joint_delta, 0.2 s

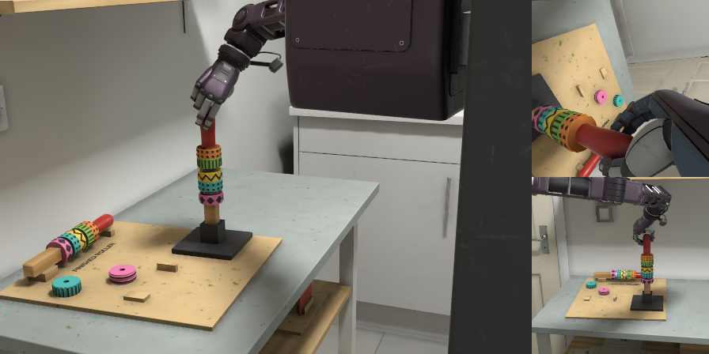R joints 72 56 -81 42 123 -69 -141, 569 -423 279, 55 -11 -82, -20 94 -26, 27, tips 13 19 104, 20 60 105, 5 58 104, -8 34 54, -18 33 49. Torso joints 882. Base. Camera -188 607 541, 50 -82 -29, -86 -51 -2

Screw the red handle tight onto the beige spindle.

R507547471627443616730484t501516496i499490498m500494499r500500498l501500498 B500500500
